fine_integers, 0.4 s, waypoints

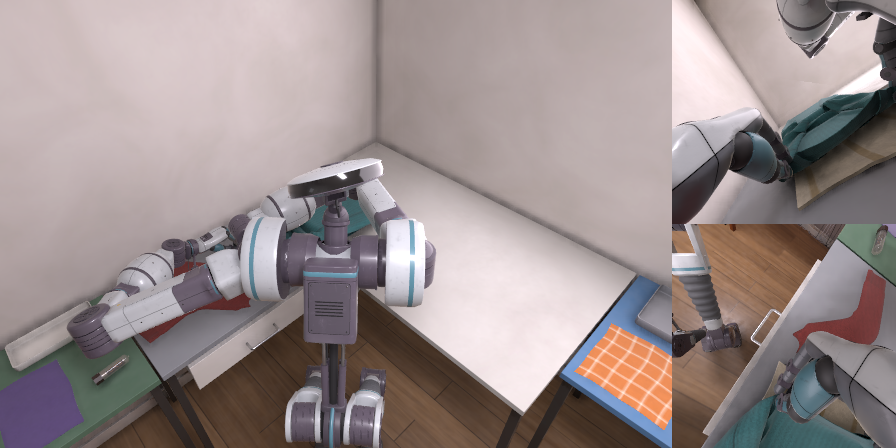R 297 284 46, 44 -40 -81, -59 55 -59, 0, tips 19 42 152, 30 57 153, 6 58 153. L 457 450 42, 44 -40 -80, -60 54 -60, 0, tips 21 -51 155, 30 -67 156, 5 -62 155. Base. Camera -788 -133 1292, 74 10 -66, 9 -99 -5
29682,28429,4646,-11121,25328,-8296,0,1930,4158,15186,3011,5705,15300,594,5811,15340,45725,45020,4198,-11213,25233,-8316,0,2109,-5073,15455,3015,-6745,15577,517,-6197,15537,0,0,0

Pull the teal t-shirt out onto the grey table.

29235,28782,3886,-11138,25306,-8250,0,2208,4771,15057,2952,5212,15088,597,5677,15249,45343,45363,3516,-11218,25260,-8277,22,2322,-6849,14863,2934,-5638,15171,631,-5600,15173,9,-2,1
